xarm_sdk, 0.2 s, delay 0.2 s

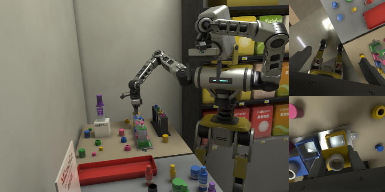R 142 -532 915, 0 0 -100, -77 -64 0, 45. L 404 -10 1237, 0 0 -100, 0 -100 0, 110. Base. Camera 1290 244 1395, -83 -51 -24, -51 86 -5
right.set_servo_cartesian([142.5, -532.0, 915.1, -179.8, 0.0, -50.4])
right.set_gripper_position(351)
left.set_servo_cartesian([403.7, -9.5, 1236.7, 180.0, 0.0, 0.0])
left.set_gripper_position(850)
base.move(0.0, 0.0, 0.0)

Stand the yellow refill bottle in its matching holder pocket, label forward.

right.set_servo_cartesian([142.5, -532.1, 931.1, -179.7, 0.2, -50.4])
right.set_gripper_position(460)
left.set_servo_cartesian([403.7, -9.5, 1236.6, 180.0, 0.0, 0.0])
